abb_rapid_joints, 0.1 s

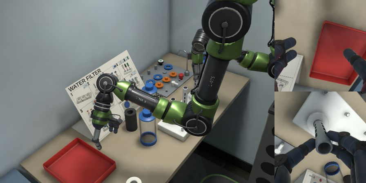R joints -20 -17 127 -31 -94 -122, 357 -168 969, -7 6 -100, -70 71 9, 13, tips 0 -13 144, 12 19 146, -12 15 146. L joints 20 2 109 -38 -100 -110, 432 410 970, 1 -4 -100, -16 99 -4, 79, tips 0 49 146, 12 -48 147, -12 -48 147. Torso joints 744. Base. Camera -190 897 1774, 53 -59 -60, -77 -63 -6
T_ROB_R: MoveAbsJ [-20.1,-17.4,127.4,-31.3,-93.7,-121.6], vmax, fine, tool0;
T_ROB_R: g_MoveTo 13.4;
T_ROB_R: Set_thumb [0.0,-13.5,144.5];
T_ROB_R: Set_index [11.5,18.6,146.4];
T_ROB_R: Set_middle [-11.5,15.4,145.9];
T_ROB_L: MoveAbsJ [19.5,1.7,108.8,-37.7,-100.1,-110.3], vmax, fine, tool0;
T_ROB_L: g_MoveTo 79.3;
T_ROB_L: Set_thumb [0.0,48.5,145.7];
T_ROB_L: Set_index [11.5,-47.9,146.8];
T_ROB_L: Set_middle [-11.5,-47.9,146.8];
Set_torso [743.9];
Set_base [0.0,0.0,0.0];

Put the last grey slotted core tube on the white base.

T_ROB_R: MoveAbsJ [-20.1,-17.8,125.5,-31.3,-91.6,-120.4], vmax, fine, tool0;
T_ROB_R: g_MoveTo 0.3;
T_ROB_R: Set_thumb [0.0,4.6,136.4];
T_ROB_R: Set_index [11.5,-0.4,139.3];
T_ROB_R: Set_middle [-11.5,1.3,140.5];
T_ROB_L: g_MoveTo 79.5;
T_ROB_L: Set_thumb [0.0,48.8,145.7];
T_ROB_L: Set_index [11.5,-48.0,147.0];
T_ROB_L: Set_middle [-11.5,-48.0,147.0];
Set_base [0.1,0.0,0.0];
